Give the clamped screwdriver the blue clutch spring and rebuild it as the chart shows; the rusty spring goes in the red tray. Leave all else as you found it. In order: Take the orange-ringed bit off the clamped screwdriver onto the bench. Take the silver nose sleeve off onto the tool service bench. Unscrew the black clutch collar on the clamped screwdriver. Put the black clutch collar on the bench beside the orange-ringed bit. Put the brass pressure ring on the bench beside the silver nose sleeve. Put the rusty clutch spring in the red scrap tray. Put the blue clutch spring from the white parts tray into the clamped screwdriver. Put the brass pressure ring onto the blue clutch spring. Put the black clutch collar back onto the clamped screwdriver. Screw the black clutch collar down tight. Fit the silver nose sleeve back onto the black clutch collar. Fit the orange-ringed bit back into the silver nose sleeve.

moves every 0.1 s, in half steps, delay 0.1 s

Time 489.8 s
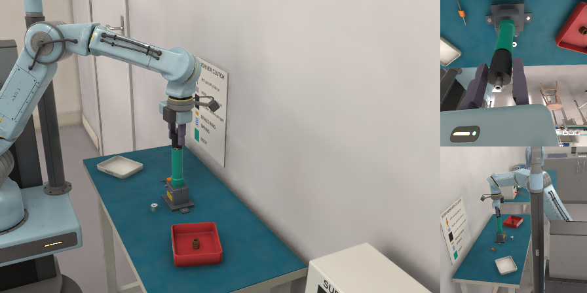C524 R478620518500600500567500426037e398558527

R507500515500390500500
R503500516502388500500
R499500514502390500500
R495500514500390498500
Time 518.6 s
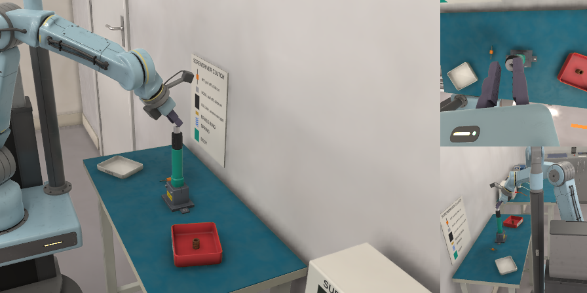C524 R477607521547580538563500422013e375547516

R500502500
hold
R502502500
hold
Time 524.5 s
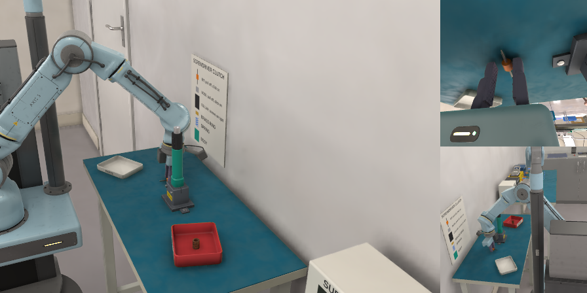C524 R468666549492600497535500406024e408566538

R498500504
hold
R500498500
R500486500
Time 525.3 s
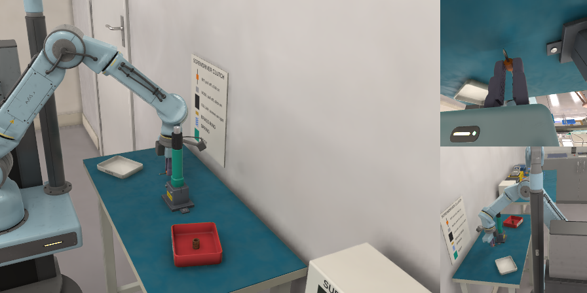C524 R467657547497600499536500407012e404562536

R492416441517490459500
R491414435521488455500
R493416435523488456500
R492420439523490458500
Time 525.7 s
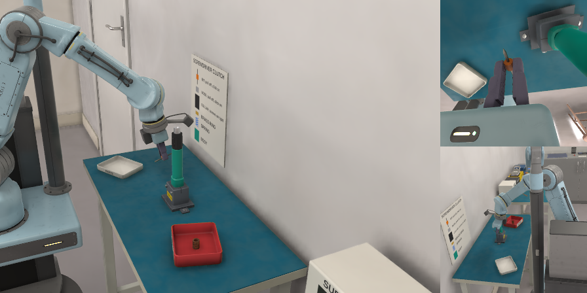C524 R465638535526596513544500410012e384550526

R494428445521490461500
R497432452521490465500
R497434454521490465500
R499434456521490463500
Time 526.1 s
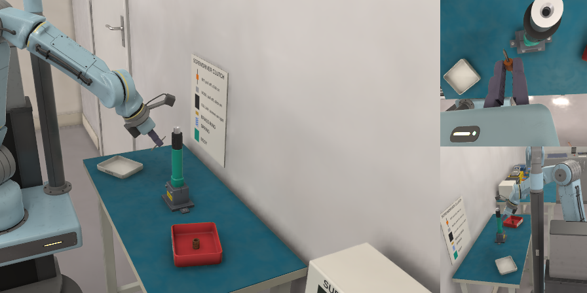C524 R464620522553579532551501414012e365544518

R508436469525490460500
R520436479529490456500
R531438492531490454500
R540440507536490450500
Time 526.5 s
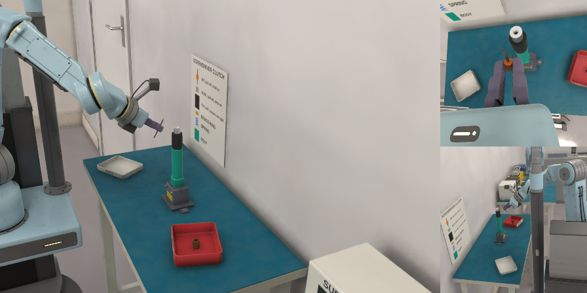C524 R466608516569555547556501417012e361544516

R547448517538490449500
R547464521535490452500
R535486517527492464500
R517512509515496481500
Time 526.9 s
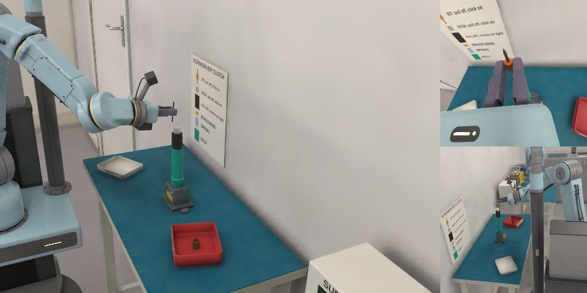C524 R475598520577515562562500422012e369546510

R506522504
R502514502
hold
hold
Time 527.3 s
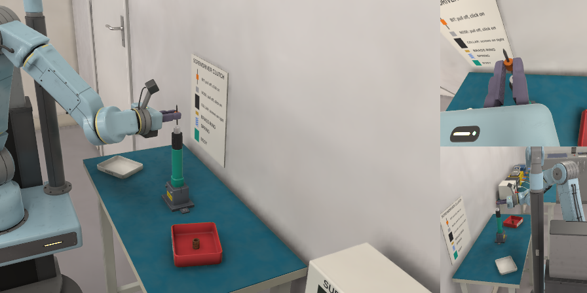C524 R477601520577509563563500422012e374548506

R500502502
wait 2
R500504500
R500510500
R500512500
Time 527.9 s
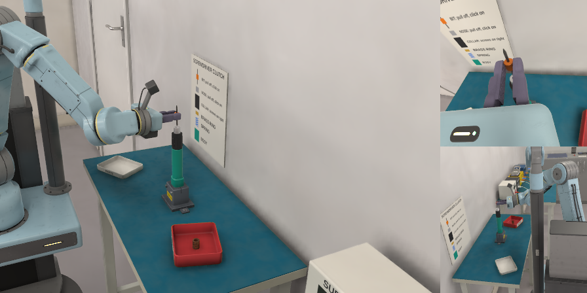C524 R477602520577509563563500423012e375548506

R500512502
R500514500
R500516500
R500520500498500502500
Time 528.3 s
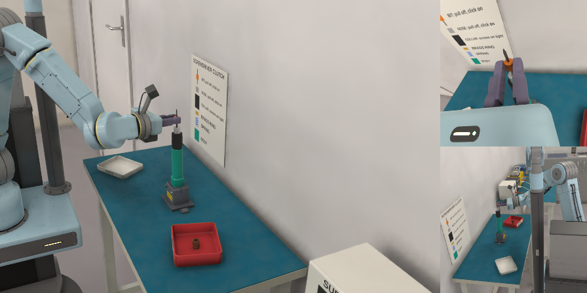C524 R477605520577509563563500423012e377549505

R500518502
R500520502498500504500
R502516502496500504500
R502516502496500506500
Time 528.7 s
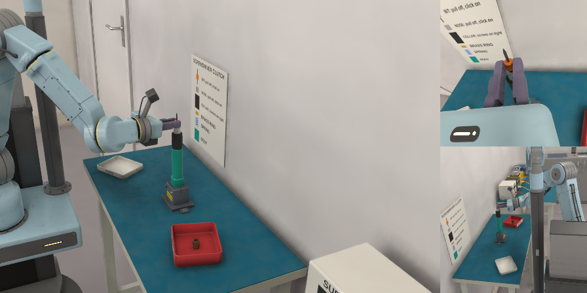C524 R477607520577509563563500422012e377549505

hold
R500518502
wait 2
R502508500498498502500
R502502498500500500500
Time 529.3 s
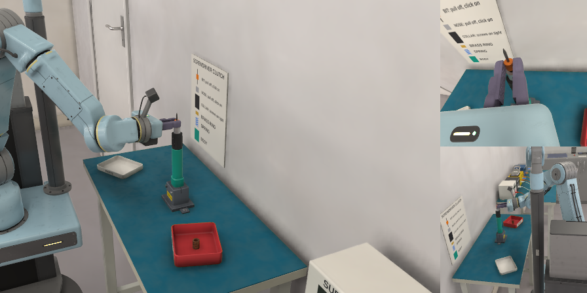C524 R477607520577510563563500423012e377549505

R502500498502500498500
hold
hold
R502500500500500500518
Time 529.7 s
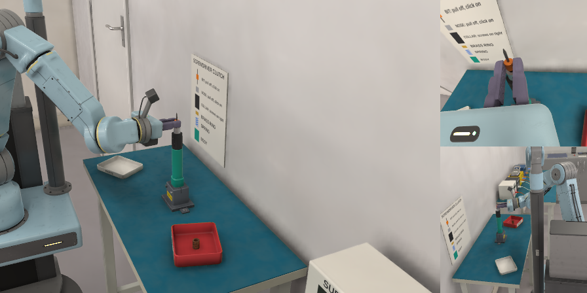C524 R477607520577509563563500423012e377550504

hold
hold
hold
hold
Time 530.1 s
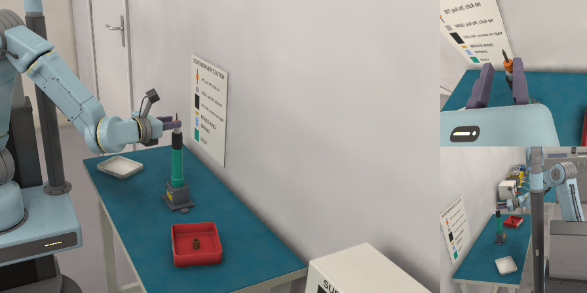C524 R477607520577509563563500423030e378550504

R500500498
R500500494
R491498487
R475496478
R455492463
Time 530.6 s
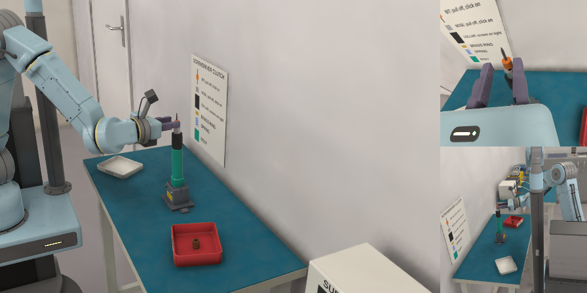C524 R475606518577509563563500423030e377549504

R443490452
R451492458
R468494474
R485498487
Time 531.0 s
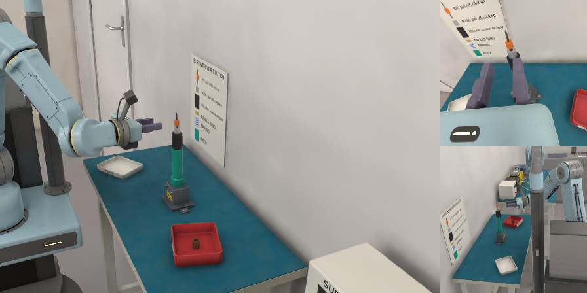C524 R465605510577509563563500423030e370547504

R494500496
hold
hold
hold
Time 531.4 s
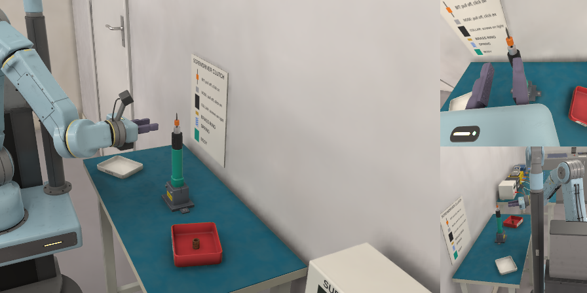C524 R464604509577509563563500423030e369547504

hold
hold
hold
hold
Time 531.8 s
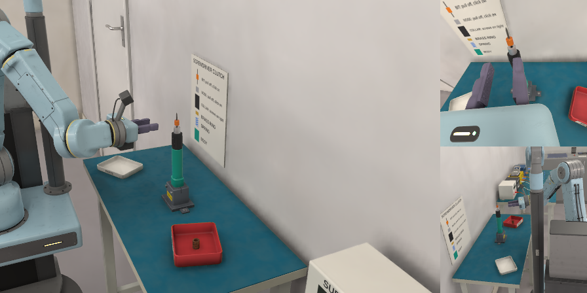C524 R464604509577509563563500423030e369547504

hold
hold
hold
hold
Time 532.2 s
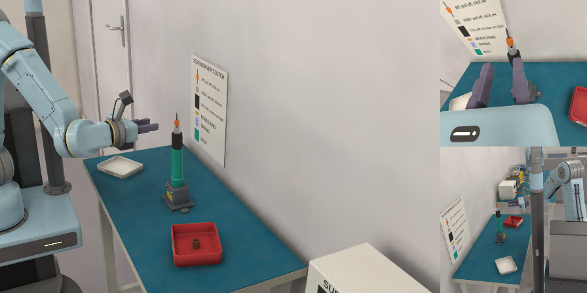C524 R464604509577509563563500423030e369547504

done
